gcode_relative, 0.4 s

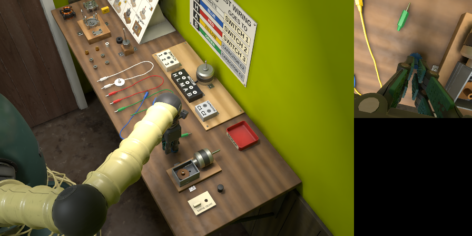R 659 -172 52, -1 0 -100, 18 -98 0, 9. Camera 473 -914 1246, 17 57 -80, 95 -31 -2

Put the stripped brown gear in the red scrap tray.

G91 G1 X0.1 Y-0.6 Z3.7 A0.0 B0.0 C0.0 S23.8
